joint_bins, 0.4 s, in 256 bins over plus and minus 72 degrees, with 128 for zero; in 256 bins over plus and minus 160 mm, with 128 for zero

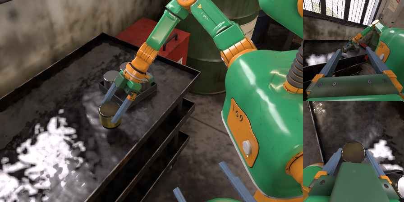R joints -33 115 -13 110 -122 0 -140, 404 -308 684, 59 22 -77, 35 -94 0, 72. L joints -5 34 40 134 -51 85 -19, 256 107 912, 20 -98 -7, -93 -21 31, 80. Torso joints 595. Camera 393 331 1354, -14 -70 -70, -98 19 1

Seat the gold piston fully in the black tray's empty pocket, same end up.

167 143 88 138 136 123 136 196 128 128 128 128 128 128 128 255 128
